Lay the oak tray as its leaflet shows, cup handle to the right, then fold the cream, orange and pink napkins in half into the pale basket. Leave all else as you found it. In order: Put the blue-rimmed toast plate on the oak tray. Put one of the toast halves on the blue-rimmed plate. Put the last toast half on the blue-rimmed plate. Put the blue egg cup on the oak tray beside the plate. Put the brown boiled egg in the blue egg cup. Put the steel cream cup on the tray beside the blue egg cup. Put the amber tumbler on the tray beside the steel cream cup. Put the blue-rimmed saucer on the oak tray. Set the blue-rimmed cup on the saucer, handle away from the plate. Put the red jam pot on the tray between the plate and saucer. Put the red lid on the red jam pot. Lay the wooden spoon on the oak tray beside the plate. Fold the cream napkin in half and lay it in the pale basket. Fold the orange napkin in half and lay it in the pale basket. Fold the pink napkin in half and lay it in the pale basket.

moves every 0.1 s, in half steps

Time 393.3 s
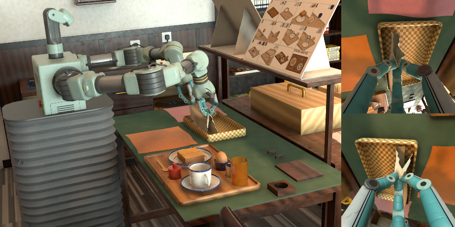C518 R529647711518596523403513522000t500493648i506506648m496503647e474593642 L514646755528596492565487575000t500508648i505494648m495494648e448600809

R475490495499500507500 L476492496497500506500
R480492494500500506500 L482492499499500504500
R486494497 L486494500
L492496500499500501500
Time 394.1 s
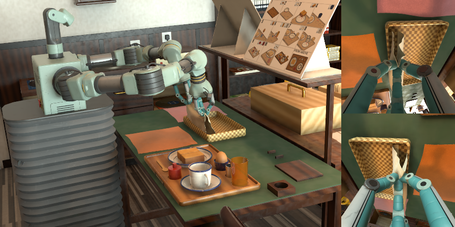C518 R526646710514596523403509522000t500493648i506506648m496503647e473592641 L511646754525596490566491575000t500508648i505495648m495494648e447600810

hold
hold
R501502501 L499502504
R503508503 L503508506
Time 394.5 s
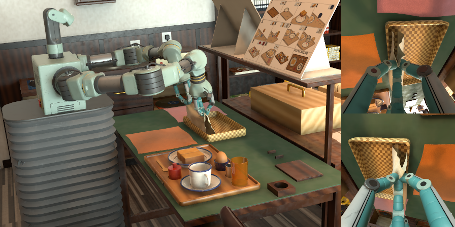C518 R526646710514596523403509522000t500493648i506506648m496503647e473592641 L511646754525596490566491575000t500508648i505495648m495494648e447600810

R507514504 L507514507
R511516506 L513518507
R517518506500500497500 L516518507501500499500
R518518507499500496500 L518518507504500496500
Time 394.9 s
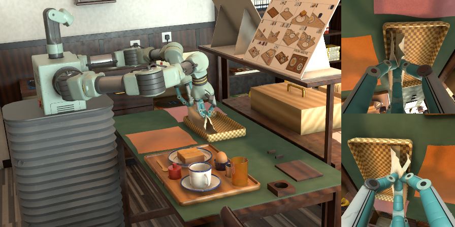C518 R528649710514596523403509522000t500493648i506506648m496503647e474594642 L513649755525596490566491575000t500508648i505495648m495494648e448602810

R520518508499500493500 L520518508504498493500
R521518510499502493500 L521518510504498493500
R523518508500502492500 L521520510504498493500
R523518508500502492500 L521518510504500493500
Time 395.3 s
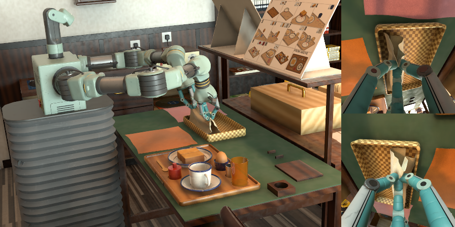C518 R532652712518596523403513522000t500493648i506506648m496503647e476596644 L517652757528596492565487575000t500508648i505494648m495494648e448603808

R523518508500500492500 L523518508504500493500
R523516508500500492500 L523518508504500493500
R523516508500502492500 L524518510506498494500
R523516508500502492500 L523518511506498494500
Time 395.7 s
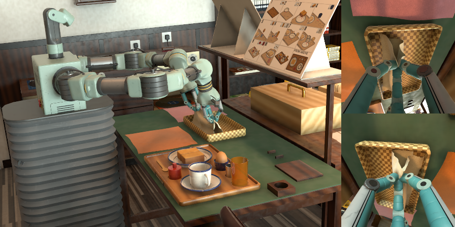C518 R536656713522595523404517522000t500493648i506506648m496503647e477598646 L521655758531595495564483575000t500508648i505494648m495494648e448605806

R523518508500502492500 L523518511504498493500
R523518508500500492500 L521518510504500493500
R523518508499500493500 L523518511504500493500
R523516508499500493500 L523518511504500493500
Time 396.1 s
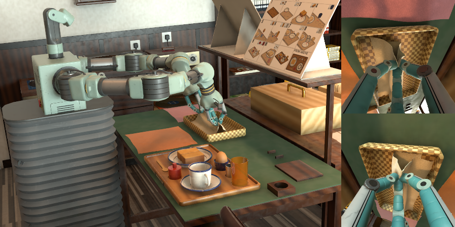C518 R540659714526594523405521523000t500493648i506506648m496503647e478600648 L525659759534594497563479575000t500508648i505494648m495494648e449607804

R523516508499502493500 L523516511504498493500
R523516508501502493500 L521516510
R520514506501502493500 L520514508503498494500
R517512506 L517514508503500494500
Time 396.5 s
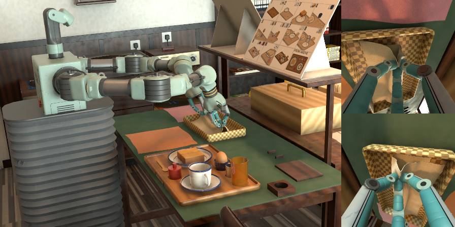C518 R544662716529593523406524523000t500493648i506506648m496503647e479602650 L529662760537593499562476575000t500508648i505494648m495494648e449609801

R514510506500500494500 L513510507503500494500
R511508506 L510508507
hold
L503500503
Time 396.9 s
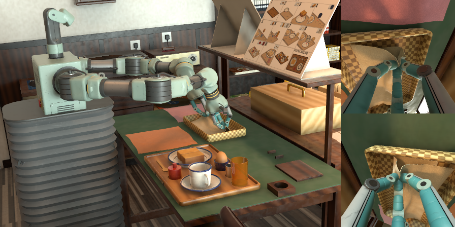C518 R547664717531592523406526523000t500493648i506506648m496503647e480603651 L532664761539592500562474574000t500508648i505494648m495494648e449610800

hold
hold
hold
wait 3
R501498501 L499500504
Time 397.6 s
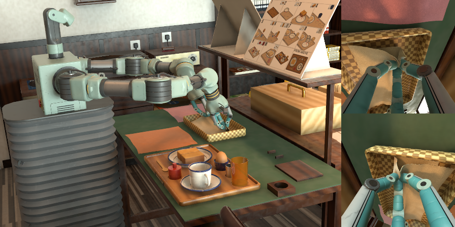C518 R547664717531592523406526523000t500493648i506506648m496503647e480603651 L532664761539592500562474574000t500508648i505494648m495494648e449610799

R506502503 L503502506
R513506504 L507506507501500499500
R514508506500500497500 L510508507
R517510506 L510510507
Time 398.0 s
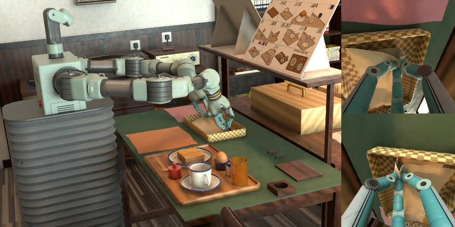C518 R549665717532592524406526524000t500493648i506506648m496503647e480604653 L534665762539592500562473574000t500508648i505494648m495494648e449611798

R518510507 L511510508500498497500
R518510507 L513510507
R518510507 L513510507
R517508506500502497500 L511510508
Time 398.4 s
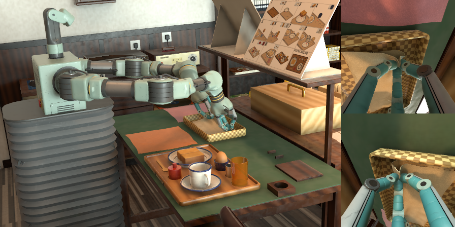C518 R552668718532592524407527524000t500493648i506506648m496503647e482606656 L537667763540592501561473575000t500508648i505494648m495494648e449612795

R516508507 L510508507
R513506504 L506506506
R510504504 L504504504501500499500
R506502503 L501502504
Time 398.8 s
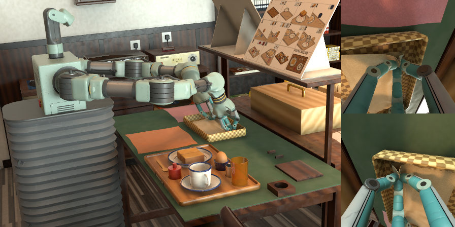C518 R555669719533591524407527524000t500493648i506506648m496503647e482607658 L539669763540592501561473575000t500508648i505494648m495494648e450613791

hold
hold
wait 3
Rt500513492i484488488m514491490 L496494501t500485492i484512488m515511489
R497494503t500501496i496495494m502498496 L497494500t500498496i496505494m503505495
